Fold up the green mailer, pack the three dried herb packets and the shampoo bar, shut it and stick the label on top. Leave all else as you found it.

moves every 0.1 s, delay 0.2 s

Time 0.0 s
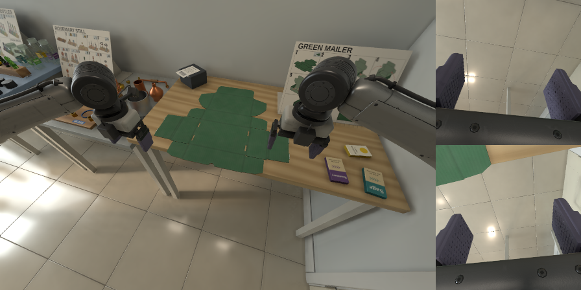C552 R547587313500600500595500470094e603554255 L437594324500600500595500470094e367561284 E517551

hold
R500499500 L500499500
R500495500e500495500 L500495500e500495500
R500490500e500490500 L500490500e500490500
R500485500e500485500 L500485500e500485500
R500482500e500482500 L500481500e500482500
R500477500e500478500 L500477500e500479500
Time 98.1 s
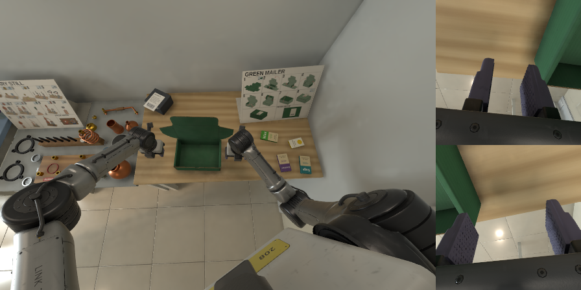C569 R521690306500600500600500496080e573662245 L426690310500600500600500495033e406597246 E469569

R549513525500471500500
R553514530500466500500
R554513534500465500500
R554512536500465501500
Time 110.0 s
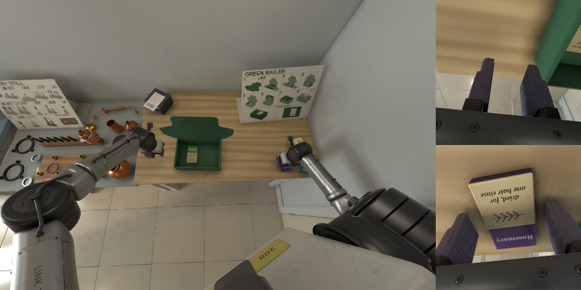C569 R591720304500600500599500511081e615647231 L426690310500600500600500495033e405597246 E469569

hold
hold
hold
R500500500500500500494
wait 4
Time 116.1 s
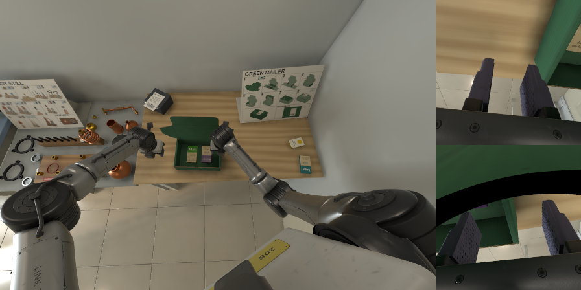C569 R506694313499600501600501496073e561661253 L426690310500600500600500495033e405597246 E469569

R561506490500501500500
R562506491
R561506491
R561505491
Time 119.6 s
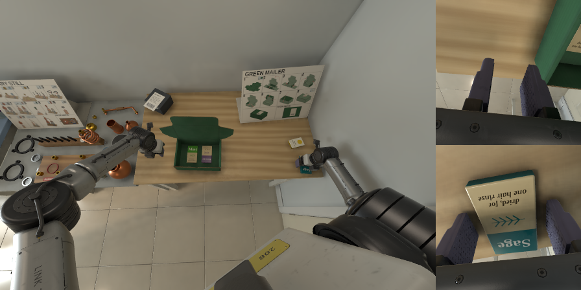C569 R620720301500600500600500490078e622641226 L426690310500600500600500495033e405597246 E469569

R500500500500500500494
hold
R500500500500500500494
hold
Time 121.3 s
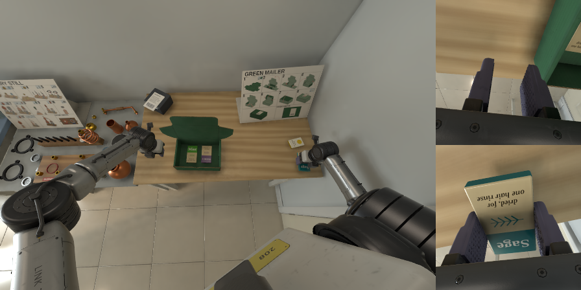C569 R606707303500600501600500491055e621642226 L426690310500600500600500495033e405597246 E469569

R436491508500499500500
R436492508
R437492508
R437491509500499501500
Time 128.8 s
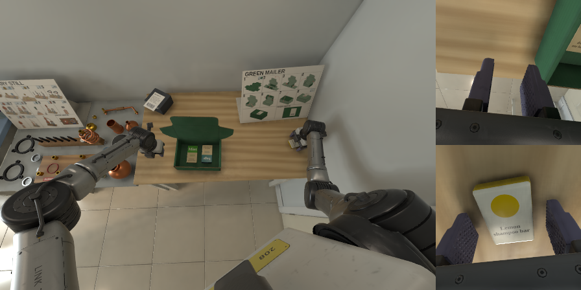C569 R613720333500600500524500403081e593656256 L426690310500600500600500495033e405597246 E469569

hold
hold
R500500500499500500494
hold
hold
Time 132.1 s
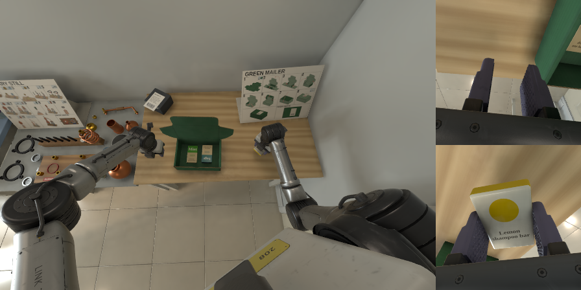C569 R553698318501600500569500428052e576662240 L426690310500600500600500495033e406597246 E469569

R436495499500484500500
R436497504500484500500
R435498505499484501500
R434499503500484501500
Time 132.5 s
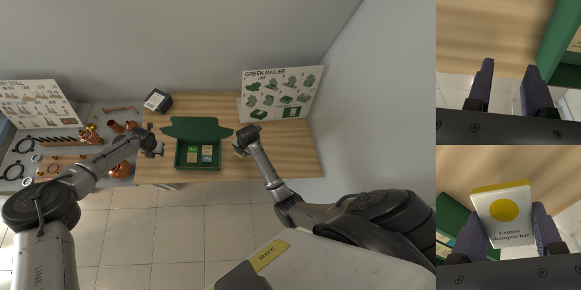C569 R526695315501600501584500446052e565662244 L426690310500600500600500495033e406597246 E469569

R435499502500484500500
R435499501500484500500
R435499502500484501500
R436501501500484501500
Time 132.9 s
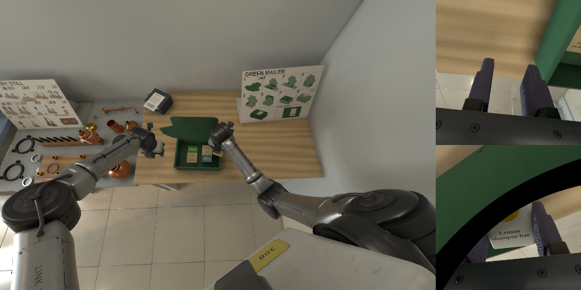C569 R495694317501600500596499471052e545659256 L426690310500600500600500495033e405597246 E469569

R437504501500484501500
R450519501500487501500
R471541501
R490552499
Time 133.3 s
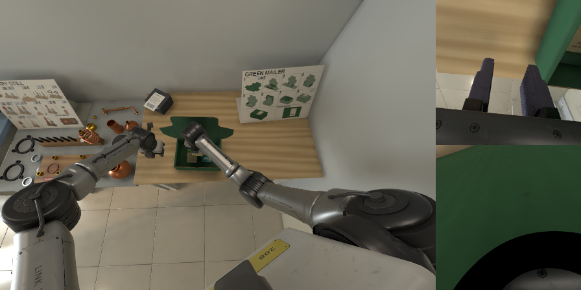C569 R471695317501600500600499491052e532653263 L426690310500600500600500495033e406597246 E469569

R498545499
R500529500
R501513501
R502503500500500500500
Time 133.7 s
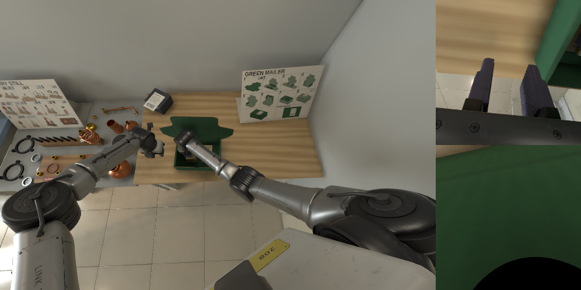C569 R463714317500600500600500497052e524648268 L426690310500600500600500495033e406597246 E469569

hold
hold
R500501500500500500517 L500500500500500500494
hold
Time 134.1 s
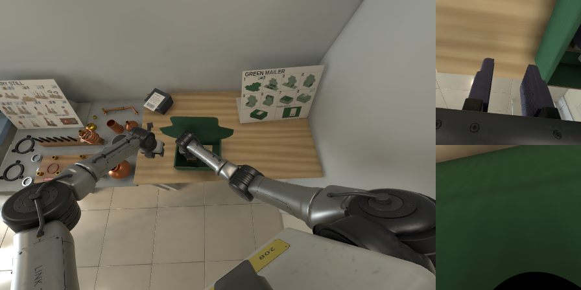C569 R463716318500600500600500497052e525649268 L426690310500600500600500495033e406597246 E469569

hold
hold
hold
L500500500500500500494
hold
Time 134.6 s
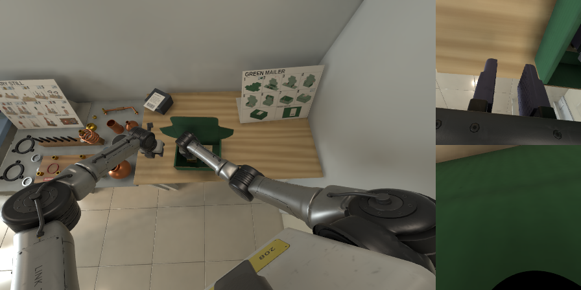C569 R463716318500600500600500497069e525649268 L426690310500600500600500495027e406597246 E469569

L500500500500500500494
hold
L500500500500500500495
hold
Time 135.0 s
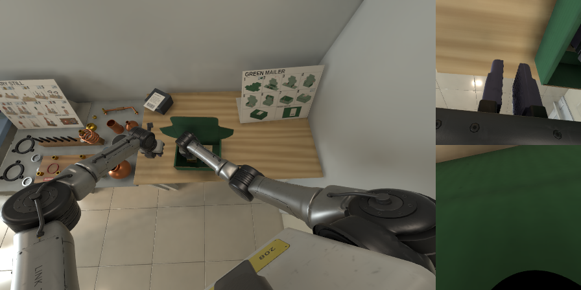C569 R463716318500600500600500497069e525649268 L426690310500600500600500495015e406597246 E469569

L500500500500500500497
hold
L500500500500500500497
hold
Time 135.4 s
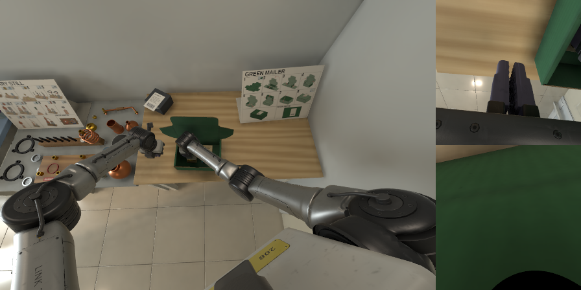C569 R463716318500600500600500497069e524649268 L426690310500600500600500495004e406597246 E469569

hold
R500491500 L501491500
R500477500 L503474501
R501464500 L504457503
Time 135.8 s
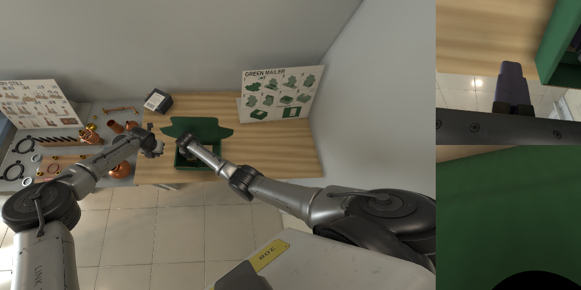C569 R464715317500600500600500497069e525649267 L427689310500600500600500495000e405596246 E469569

R504455499e510506496 L505447503e487464499
R517460496 L509443503e489461499
R534474492 L514442503500499500500e493462501
R547489488 L525449505e502469507
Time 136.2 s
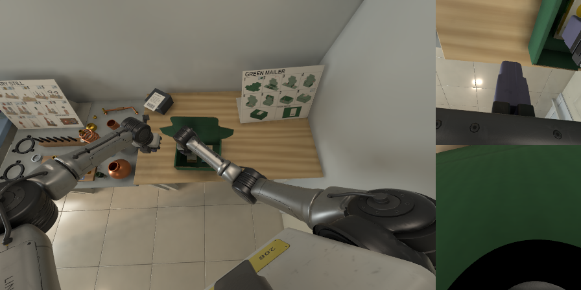C569 R466698317500600500600500497069e530652265 L429668311500600500600500495000e400582246 E469569

R551497487 L538459508e511476512
R552499488 L547465511e520480519
R552500488 L549468513
R546508489 L546476520
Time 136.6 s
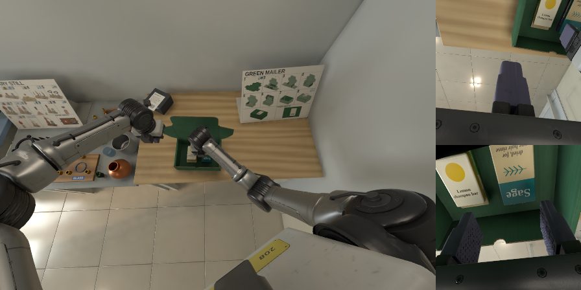C569 R486695311500600500600500497069e546659256 L443649314500600500600500496000e403571250 E469569

R536523491 L540486533
R523531495 L531495539
R510530497 L521500535500499500500
R501521499 L510503523
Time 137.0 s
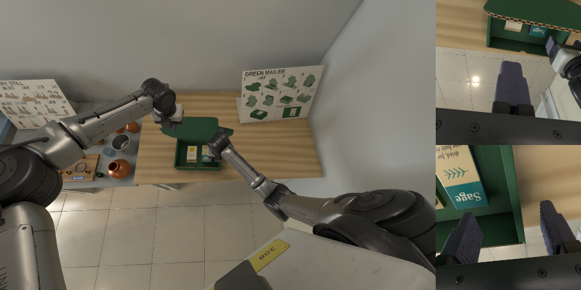C569 R502703308500600500600500497069e559662250 L460642326500600500600500496000e419571260 E469569

R499510500 L503502511
hold
R500500500
hold
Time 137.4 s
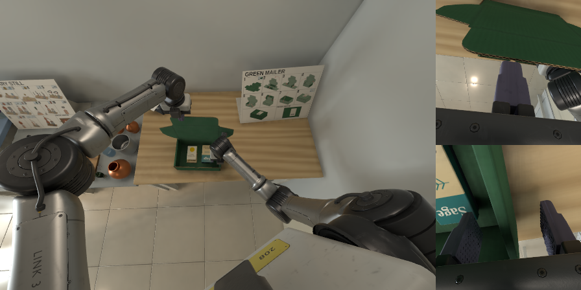C569 R502708307500600500600500497069e560662249 L463642332500600500600500497000e426573264 E469569

hold
hold
hold
L499500500
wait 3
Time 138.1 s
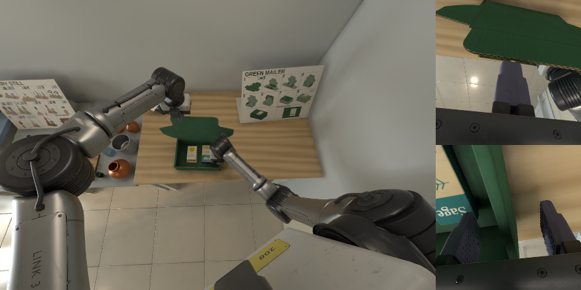C569 R502708307500600500600500497069e560662249 L463643332500600500600500497000e425573264 E469569

R500500500500500500460 L501504504
R500500500500500500460 L501507507e510504505
R500500500500500500460 L502507505
R500500500500500500460 L501504502
R499500500500500500460 L499505501
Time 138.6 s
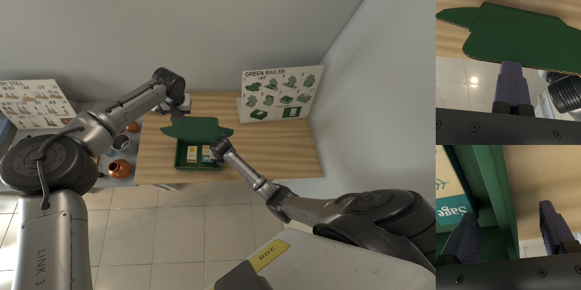C569 R502708307500600500600500497063e560662249 L463644334500600500600500497000e427574264 E469569

R500500500500500500460 L500505500
R500500500500500500465 L500504500
L500502497
L499503487
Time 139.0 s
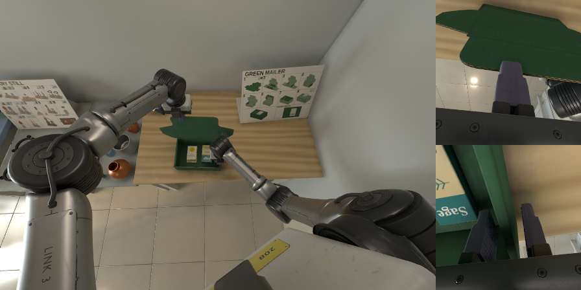C569 R502708307500600500600500497027e560662249 L463646334500600500600500497000e428575265 E469569

L499505476
L499509472
L499513473
L499519476e488503494
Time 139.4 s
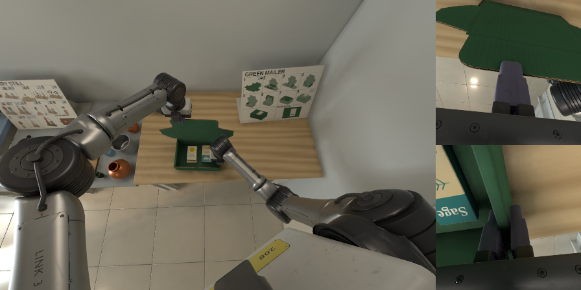C569 R502708307500600500600500497009e560662249 L463646330500600500600500497000e424574263 E469569

L499525480e493508496
L499532484e497514497
L499531489
L499530492
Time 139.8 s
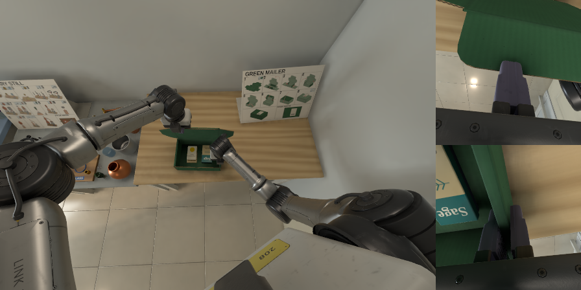C569 R502708307500600500600500497009e560662249 L463650321500600501600500497000e417573260 E469569

L500528495
L500526498
L500524502
L500521506
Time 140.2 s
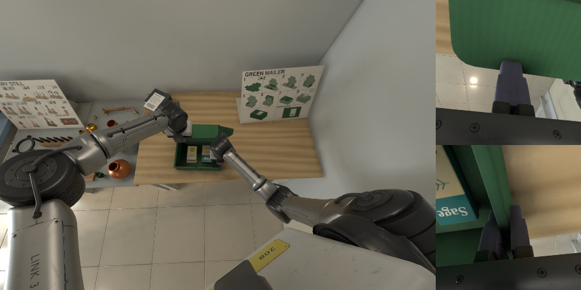C569 R502709307500600500600500497009e560662249 L463663317500600500600500497000e418581259 E469569

L500518510
L500515513
L500511511
L500498496
